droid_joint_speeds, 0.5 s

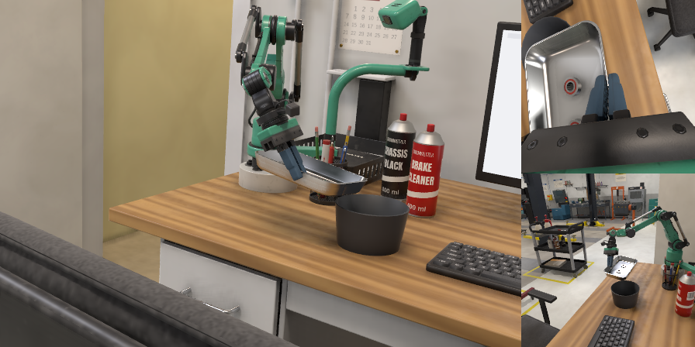R joints 16 30 114 31 79 125, 425 -30 145, 33 43 -84, 61 -77 -16, 3. Camera 1629 -323 460, -95 18 -25, 17 98 6

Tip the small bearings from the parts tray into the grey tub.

[-0.28, -0.05, -0.35, -0.52, -0.11, 0.15, 1.00]
